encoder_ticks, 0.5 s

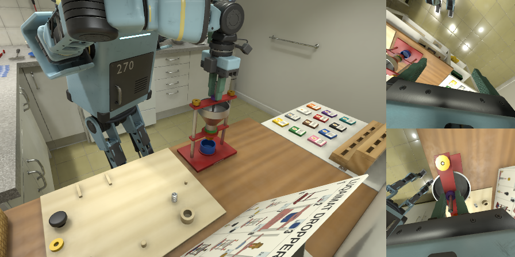R joints 127 20 -105 77 -67 88 -12, 529 -104 241, 0 0 -100, 91 -41 0, 22. L joints 121 40 -71 105 113 -115 73, 390 190 349, 0 0 -100, 0 100 0, 110. Torso joints 493. Base. Camera 730 -638 488, -37 74 -56, 87 49 6
3490,2270,849,2920,1286,3053,1913,22,3425,2503,1245,3247,3334,742,2879,110,493,0,0,2048

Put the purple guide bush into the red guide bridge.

3486,2271,848,2923,1283,3049,1914,42,3425,2502,1245,3246,3334,742,2879,110,493,0,0,2048
